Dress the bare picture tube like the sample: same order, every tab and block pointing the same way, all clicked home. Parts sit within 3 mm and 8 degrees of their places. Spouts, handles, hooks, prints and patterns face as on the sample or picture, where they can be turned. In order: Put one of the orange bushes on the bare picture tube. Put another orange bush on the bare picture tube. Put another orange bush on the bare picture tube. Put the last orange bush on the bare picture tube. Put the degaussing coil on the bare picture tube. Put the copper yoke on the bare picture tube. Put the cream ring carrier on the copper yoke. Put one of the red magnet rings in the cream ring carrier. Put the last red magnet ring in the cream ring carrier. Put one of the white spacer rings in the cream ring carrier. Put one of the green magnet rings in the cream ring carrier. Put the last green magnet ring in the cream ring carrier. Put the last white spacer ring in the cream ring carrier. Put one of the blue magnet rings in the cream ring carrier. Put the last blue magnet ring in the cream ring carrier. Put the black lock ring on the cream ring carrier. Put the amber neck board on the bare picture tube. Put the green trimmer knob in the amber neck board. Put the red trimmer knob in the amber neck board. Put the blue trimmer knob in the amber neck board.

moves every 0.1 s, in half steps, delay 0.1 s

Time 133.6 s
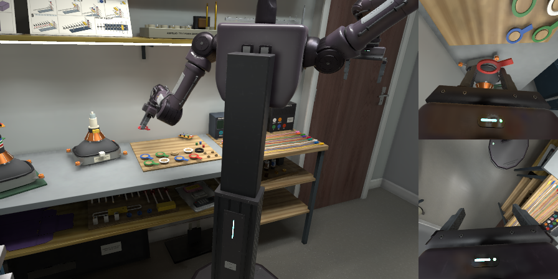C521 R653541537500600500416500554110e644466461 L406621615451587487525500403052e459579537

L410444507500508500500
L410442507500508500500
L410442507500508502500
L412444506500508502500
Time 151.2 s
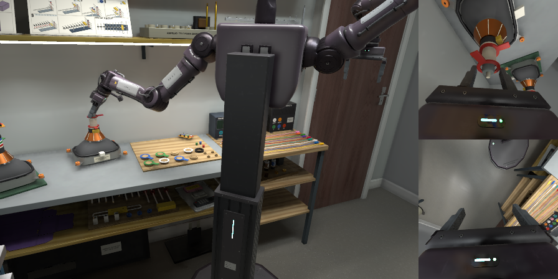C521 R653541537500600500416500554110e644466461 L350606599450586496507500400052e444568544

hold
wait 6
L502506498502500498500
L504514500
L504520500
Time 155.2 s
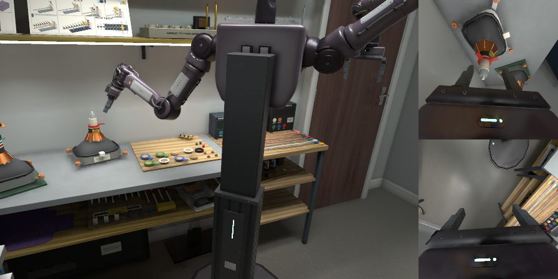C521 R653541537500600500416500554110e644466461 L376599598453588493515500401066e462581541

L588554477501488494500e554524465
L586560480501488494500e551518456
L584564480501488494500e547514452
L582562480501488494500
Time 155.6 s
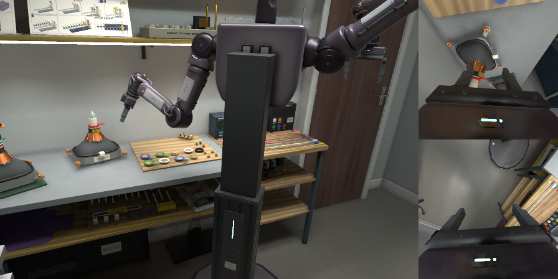C521 R653541537500600500416500554110e644466461 L396611594458590490524501403066e474586531

L582562480501488494500
L584562480502488496500
L584562478502488496500
L582562478501488494500
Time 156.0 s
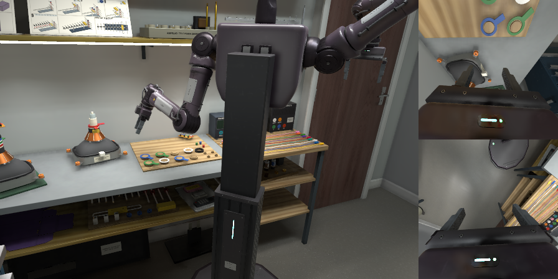C521 R653541537500600500416500554110e644466461 L415625590462591487533501405066e481585519

L582560480501488494500
L580560482501490494500
L574558481501490494500
L567554484504490496500
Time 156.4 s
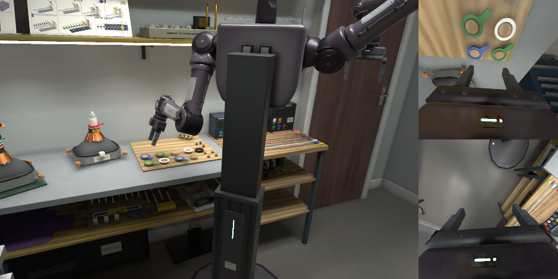C521 R654541536500600500416500554110e644466461 L433639586467593485541500409066e482581510

L553552488502492498500
L539550489502494498500
L521540493
L506526497
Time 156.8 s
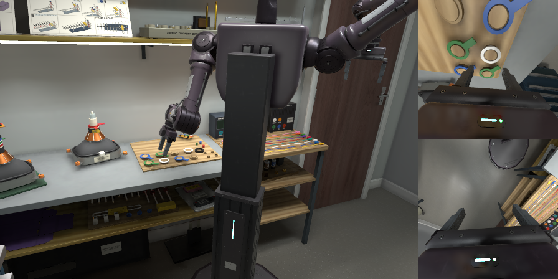C521 R654541536500600500416500554110e644466461 L444650584469594484546500411066e479579506

L500512500
L500504498500500498500
L500500498
hold
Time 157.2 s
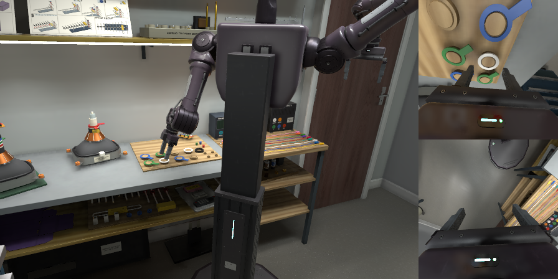C521 R653541537500600500416500554110e644466461 L445653584470594484546500411066e479579507

hold
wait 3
L496502500
hold
hold
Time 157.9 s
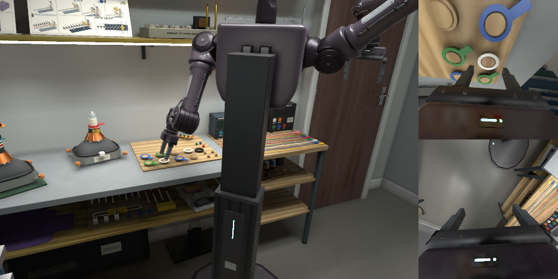C521 R654541536500600500416500554110e644466461 L444653584470594484546500411066e479579507

hold
L498510498
L498520498500502500500
L498524500
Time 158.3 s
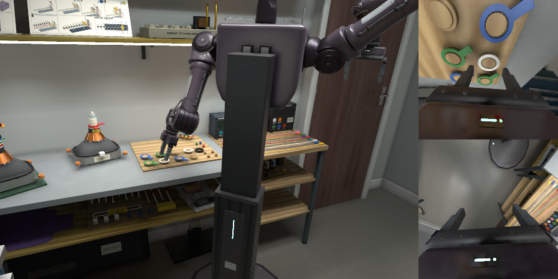C521 R654541536500600500416500554110e644466461 L444655584470594484546500411066e478579507

L498522498
L498514498
hold
hold
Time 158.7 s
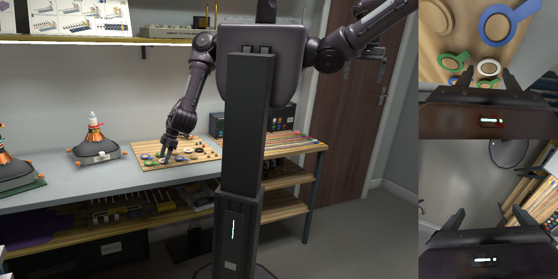C521 R653541537500600500416500554110e644466461 L444658584470594484545500411066e477579508

L500498500500500500460
L500498500500500500460
L500500498500500500460
hold
L498500498
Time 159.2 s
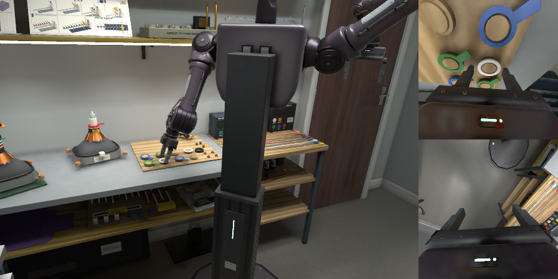C521 R654541537500600500416500554110e644466461 L444658584469594484545500411060e477579508

L498498498500500500460
L500498498500500500490
L500500498502500500490
L498500500502500500490
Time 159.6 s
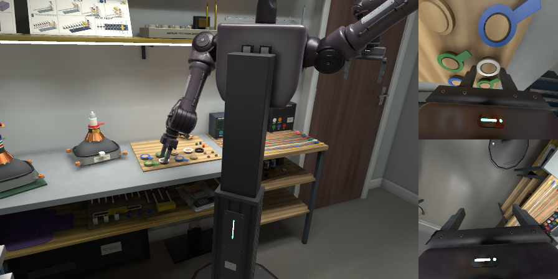C521 R654541537500600500416500554110e644466461 L444658584469594484545500411053e477579508

L498500500500500500500
hold
hold
hold
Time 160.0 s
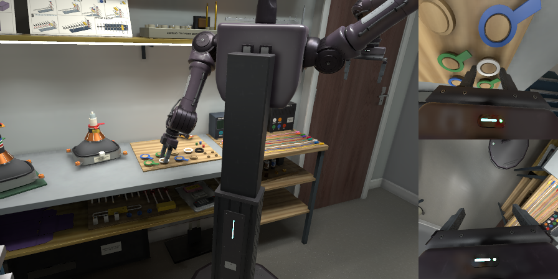C521 R654541537500600500416500554110e644466461 L444658584469594485545500411053e477579508

hold
L500490498
L498476498
L488458501500502500500
L475446509500506500500
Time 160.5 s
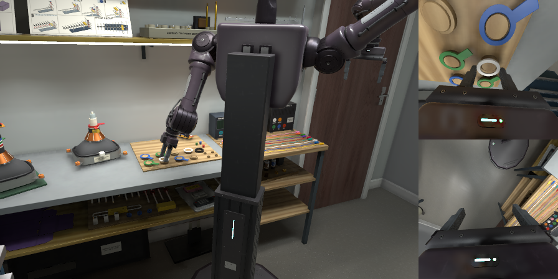C521 R653541537500600500416500554110e644466461 L444655584469594485545500411053e479579507

L452442520500510500500
L431442528500514500500
L421442532500516500500
L417442534500516500500
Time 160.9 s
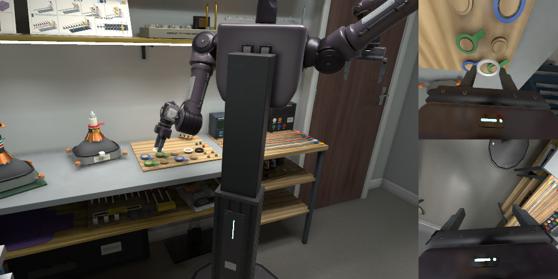C521 R654541536500600500416500554110e644466461 L432642589468594488537500407053e483584514

L413440534500518500500e492520571
L415438532500518500500e485516576
L415438532500516502500e474510574
L417438534500516502500
